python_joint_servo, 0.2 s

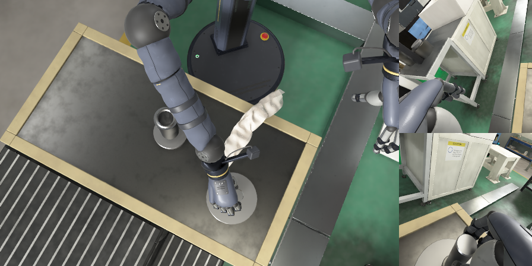R joints -60 141 25 82 95 -14 66, 681 -324 150, 11 29 -95, 97 -26 3, 34, tips 16 23 124, 21 72 126, 4 72 125, -13 65 122, -28 68 109. L joints 95 -12 -35 56 25 -110 38, 629 -49 454, 0 0 -100, -100 0 0, 96, tips 15 12 123, 21 -106 124, 4 -106 125, -13 -107 122, -28 -104 102. Torso joints 630. Camera 687 -443 1093, -22 8 -97, 31 95 1
right.servo_j([-1.051, 2.454, 0.437, 1.432, 1.652, -0.237, 1.144])
right.gripper.move(0.034)
right.move_thumb(0.016, 0.023, 0.124)
right.move_index(0.021, 0.072, 0.126)
right.move_middle(0.004, 0.072, 0.125)
right.move_ring(-0.013, 0.065, 0.122)
right.move_little(-0.028, 0.068, 0.109)
left.servo_j([1.662, -0.216, -0.606, 0.977, 0.429, -1.923, 0.668])
left.gripper.move(0.096)
left.move_thumb(0.015, 0.012, 0.123)
left.move_index(0.021, -0.106, 0.124)
left.move_middle(0.004, -0.106, 0.125)
left.move_ring(-0.013, -0.107, 0.122)
left.move_little(-0.028, -0.104, 0.102)
torso.move(0.630)

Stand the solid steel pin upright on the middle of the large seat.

right.servo_j([-1.044, 2.450, 0.439, 1.438, 1.657, -0.245, 1.136])
right.gripper.move(0.051)
right.move_thumb(0.016, 0.011, 0.124)
right.move_index(0.021, 0.083, 0.126)
right.move_middle(0.004, 0.084, 0.125)
right.move_ring(-0.013, 0.079, 0.122)
right.move_little(-0.028, 0.084, 0.109)
